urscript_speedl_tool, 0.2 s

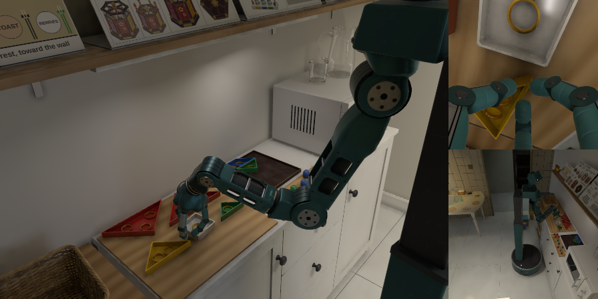R -136 707 825, -16 98 -8, 64 5 -76, 19, tips 0 -17 153, 15 9 153, -15 9 153. Base. Camera 1568, -2 47 88, 100 4 0

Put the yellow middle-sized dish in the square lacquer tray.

speedl(in_tool([-0.122, 0.051, 0.025, -0.08, -0.01, -0.29]), a=5)
rq_move(223)
set_thumb([0.000, 0.000, 0.000])
set_index([0.000, 0.000, 0.000])
set_middle([0.000, 0.000, 0.000])
set_base([0.000, 0.000, 0.00])
